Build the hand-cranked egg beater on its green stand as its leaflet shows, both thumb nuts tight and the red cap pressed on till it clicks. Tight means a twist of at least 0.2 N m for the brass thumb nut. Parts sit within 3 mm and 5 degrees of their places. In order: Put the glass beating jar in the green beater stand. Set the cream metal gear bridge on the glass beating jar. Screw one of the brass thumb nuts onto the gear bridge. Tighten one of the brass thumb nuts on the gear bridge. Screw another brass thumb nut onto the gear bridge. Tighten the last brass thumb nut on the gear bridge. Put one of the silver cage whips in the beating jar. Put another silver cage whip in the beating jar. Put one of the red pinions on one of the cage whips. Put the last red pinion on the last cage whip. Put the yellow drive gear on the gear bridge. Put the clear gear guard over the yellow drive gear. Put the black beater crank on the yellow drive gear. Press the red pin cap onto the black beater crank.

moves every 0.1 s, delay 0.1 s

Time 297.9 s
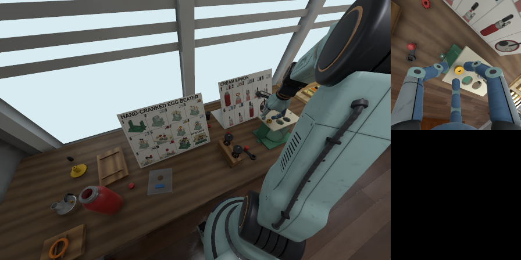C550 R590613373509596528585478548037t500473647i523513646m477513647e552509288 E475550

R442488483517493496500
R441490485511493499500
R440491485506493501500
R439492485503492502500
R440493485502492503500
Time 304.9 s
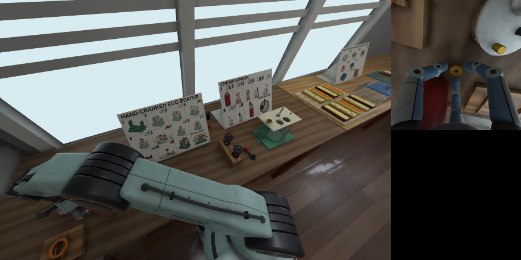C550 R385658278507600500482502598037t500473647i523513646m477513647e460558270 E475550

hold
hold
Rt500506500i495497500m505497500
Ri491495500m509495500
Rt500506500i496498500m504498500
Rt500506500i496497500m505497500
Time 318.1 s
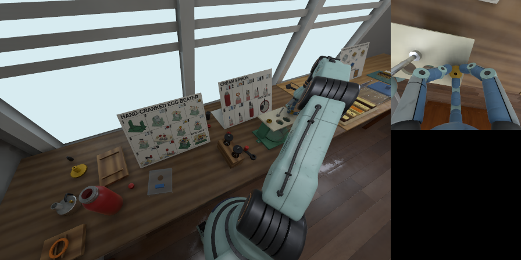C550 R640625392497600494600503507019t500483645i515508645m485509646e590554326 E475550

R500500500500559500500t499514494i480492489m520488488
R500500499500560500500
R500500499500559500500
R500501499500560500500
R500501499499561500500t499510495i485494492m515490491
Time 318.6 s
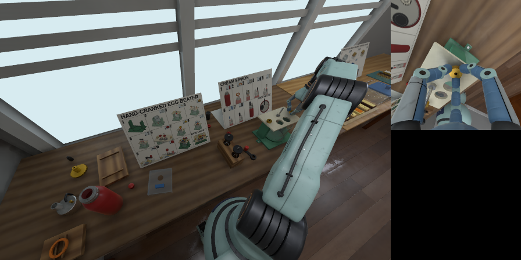C550 R640625392493600500551503414019t500483646i515508645m485509646e591552324 E475550

R499501499499560500500t500503499i495498498m505497498
R499501499500555499500t500499500i501501500m499501500
R499501499500535499500t500497500i502502500m497502500
R499501500500513500500t500496500i503502500m497502500
Ri502502500
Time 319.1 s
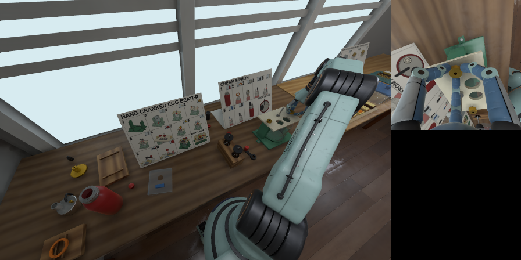C550 R640625392497600505455503411024t500480646i518509646m483510646e589547322 E475550

hold
R500499500499496500500i501501500m499500500
R501499500499477499500t500499500i501501500m499500500
R501500500499456499500i502501500m498501500
R500500500499446498500i501501501m498501501
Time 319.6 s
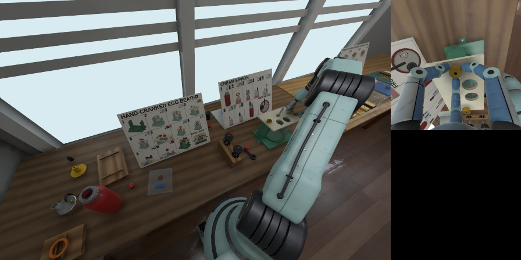C550 R640625392496600504477503403029t500477646i520511646m480511646e589547322 E475550

R500499501499444497500t500499501i501501501
R499498500499444497500t500499500
R499499500500444498500
R500500500500443499500
R500500500500444500500
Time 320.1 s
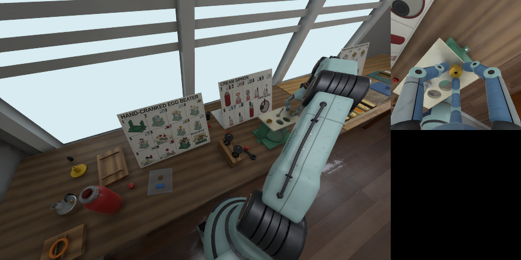C550 R640624392500600500572500430033t500476646i521512647m479512647e588548323 E475550

R500500500500444500500
R500500500501445500500
R500500500501444501500
R500500500500444501500
R500500500500444500500
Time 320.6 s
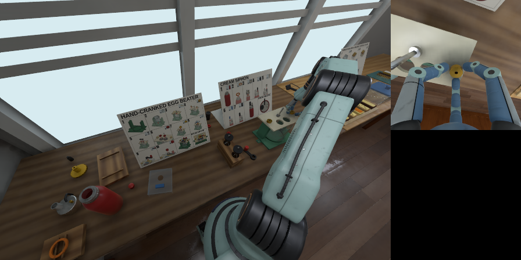C550 R640624392500600500596500527033t500476646i521512647m479512647e588548323 E475550

R500500501500445500500
R500500500500444500500
R500500500500443500500
R500499500500444500500
R500500500500445501500
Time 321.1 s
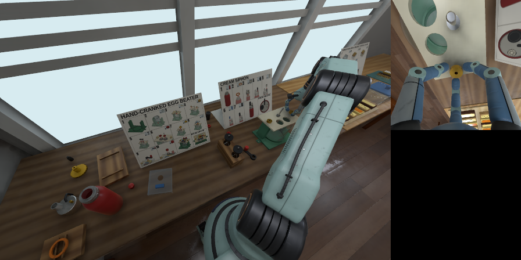C550 R640624392500600500525500597033t500476646i521512647m479512647e588548323 E475550

R500500500500444501500
R500500500500444500500
R500500500500444500500
R500500500500444500500
R500500500500444500500
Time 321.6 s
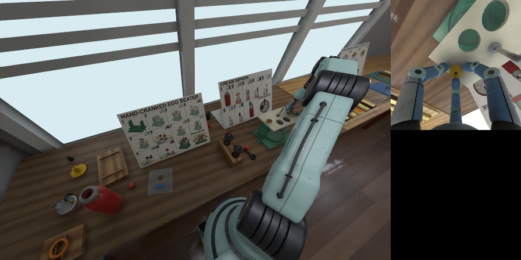C550 R640624392500600500429500571033t500476646i521512647m479512647e588548323 E475550

R500500500500444500500
R500500500500444500500
R500500500500443501500t500504500i495497500m505497500
R500500500500444501500
R500500500501448500500t500504501i495497500m505497500
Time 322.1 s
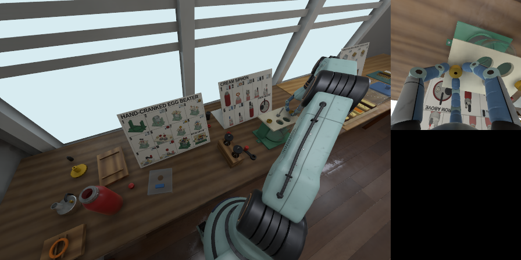C550 R640624392500600500403499474028t500478646i519511647m481511647e588549323 E475550

R500500500501467500500t500504501i496498500m504498500
R500500500500489500500t500501500i498499499m502499499
Rt500506496i491495495m510495495
R500500500500500500500t500512494i485490491m517492491
Rt500513494i484490491m518491490
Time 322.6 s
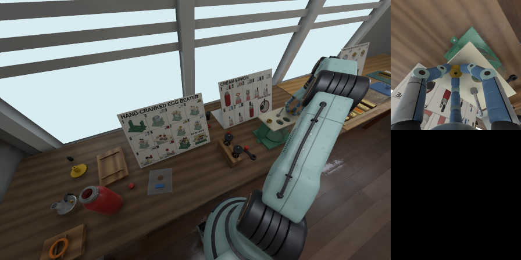C550 R640624392500600500421500439021t500481646i515509646m484508647e588548323 E475550

R500499500500504500500t500514494i482489489m520490489
R500499500500525500500t500512494i483490490m518491490
R500499499500547500500t500511495i484491491m516492491
R500499499500558499500t500509496i487493493m513493493
R500500499499559499500t500510495i486492492m514493492
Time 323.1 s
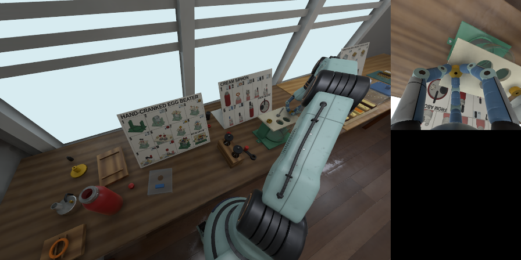C550 R640624392500600500404500472019t500482646i515508646m485508646e588548323 E475550

R500500500500559500500
R500499500500560500500t500509496i486493493m514493493
R500499499500560500500
R500500499500560500500t500510495i485492492m514492492
R500499499500559500500
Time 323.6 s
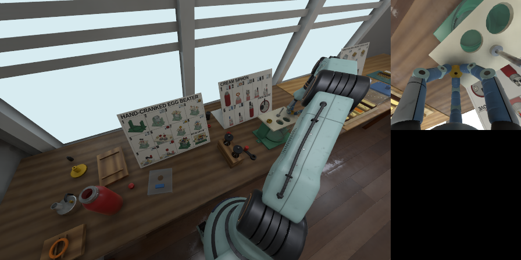C550 R640625392500600500441500580020t500482646i515508646m485509646e588548323 E475550

R500499500499559500500
R500500500499559500500
R500499499500559500500
R500499499500559500500t500511495i484492491m515492492
R500500500500560499500
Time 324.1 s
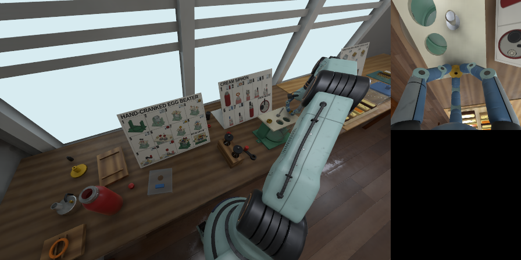C550 R640625392499600500545500589020t500482646i516508646m485509646e588548323 E475550

R500499500500560499500
R500499500500561500500
R500500500500561500500
R500499500500559500500
R500499500500560500500
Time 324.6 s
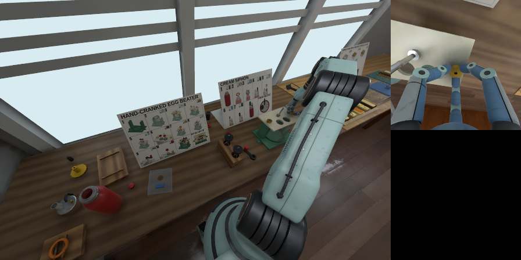C550 R640625392500600500600500498019t500482646i515508646m485509646e588548323 E475550

R500500500500559500500
R500500500499560499500
R500499500499559499500i483493491m515491492
R500500500500560500500
R500500499500560500500t500508496i487494494m511493494
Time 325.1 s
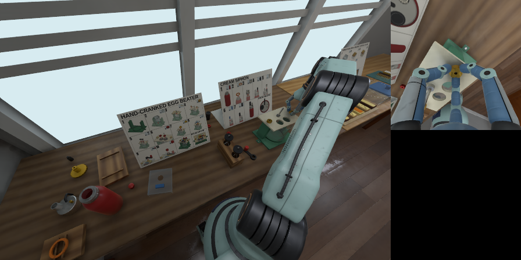C550 R640625392500600500543500410019t500482646i515508646m485508646e588549323 E475550

R500499500500559500500t500503499i496498498m504498498
R500500500500556499500t500499500i501500500m500501500
R500500500500536499500t500497500i503501500m498502500
R500500500500513500500t500496500i504502500m497502500
hold
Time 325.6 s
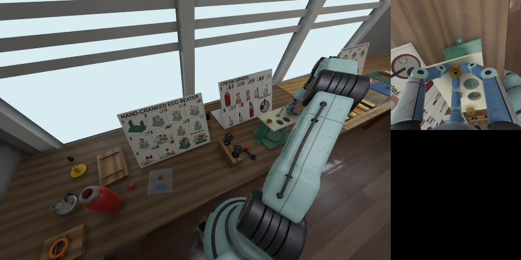C550 R640625392500600500460500408024t500479646i517509646m483510647e588548323 E475550

Rt500499500i503502500m497501500
R500500500500496500500t500499500i502502500m498501500
R500500500500477500500m498501500
R500500500500456500500
R500500500500446500500
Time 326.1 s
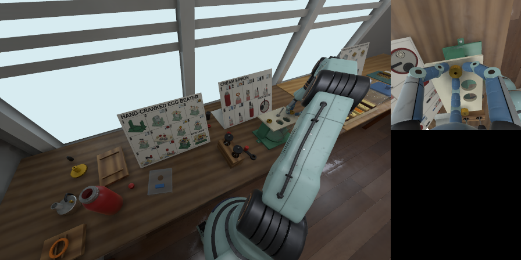C550 R640625392500600500481500402032t500476646i521512646m479512646e588548323 E475550

R500500500500444500500
R499500500500444500500
R499500500500444501500
R500500500500444501500
R501500500500444500500
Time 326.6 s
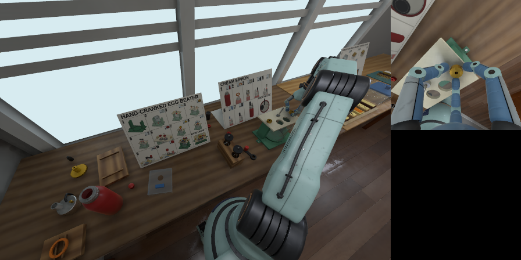C550 R640625392500600500575500433032t500476646i521512646m479512647e588548323 E475550

R500500500500444500500
R500500500500443501500
R500500500500444501500
R500500500500444500500
R500500500501443500500
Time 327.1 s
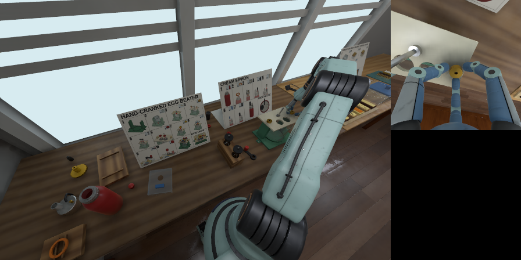C550 R640625392500600500595500531032t500476646i521512646m479512647e588549323 E475550

R500500500500444501500
R500500500500445501500
R500500500500445500500
R500500500500443500500
R500500500500444500500
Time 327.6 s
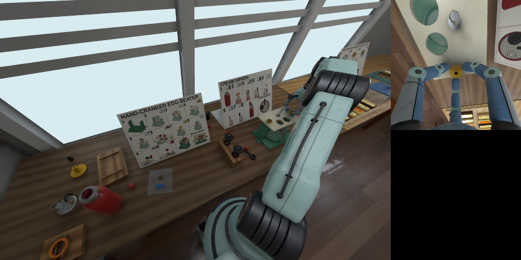C550 R640625392500600500532500595032t500476646i521512646m479512647e588548323 E475550

R500500500500445500500
R500500500500444500500
R500500500500445501500
R500500500500445501500
R500500500500444500500
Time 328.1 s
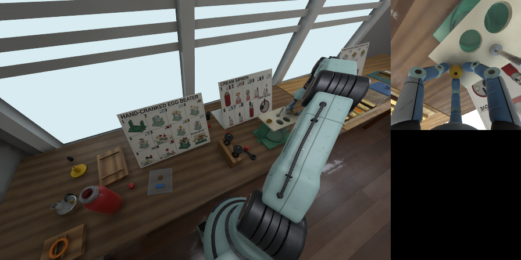C550 R640625392500600500426500568032t500476646i521512646m479512647e588548323 E475550

R500500500500444500500
R499500500501445500500
R500500500501444501500t500504500i496498500m504498500
R500499500500443500500
R500500500500448500500t500504500i496498500m504498500
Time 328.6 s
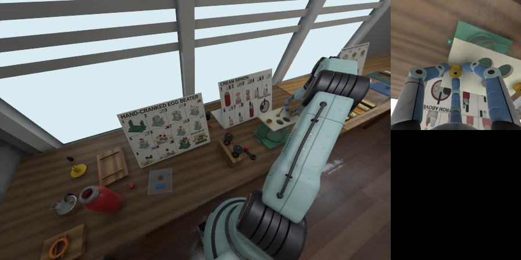C550 R640625392499600500404499471029t500478646i520511646m481511647e588548323 E475550

R500500500500467500500t500504500i496498500m504498500
R500500500500488500500t500499500i499500500m501500500
Rt500505498i493496497m508495496
Rt500510495i488493493m514492492
R500500500500505500500t500511495i486492492m515492492
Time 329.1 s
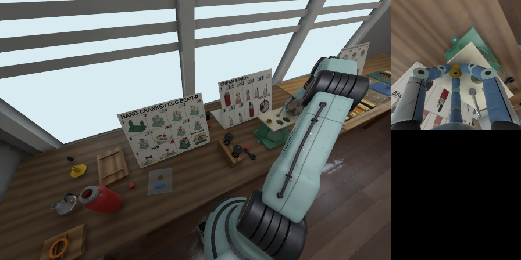C550 R640625392500600500424500435021t500481646i516509646m484509646e588548323 E475550

R500500500500524500500i488493493m513493493
R500499500500544500500i488493493m513492493
R500499500500553500500t500511495i486492492m514491492
R501499500500555499500t500512494i484491491m516490491
R501499500500556499500t500514493i482490489m518489489
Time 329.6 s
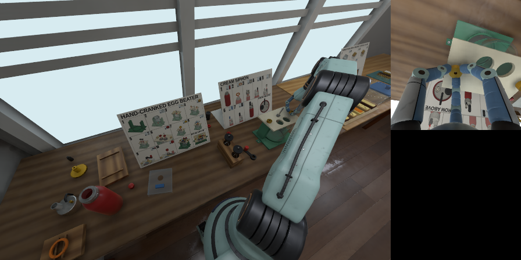C550 R640625392500600500400500495020t500482646i515509645m485509646e588548323 E475550

R500499500500556500500t500514493i481489489m518488488
R500499499500557500500
R500499499499557500500
R500499499499555500500
R500499499500556500500
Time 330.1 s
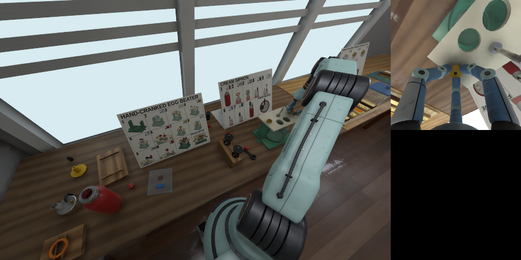C550 R640625392500600500446500584019t500482645i514509645m485509645e588548323 E475550

R500499499500556500500
R500499499500556500500
R500499499500556500500
R500499499500556500500
R500499499500556500500
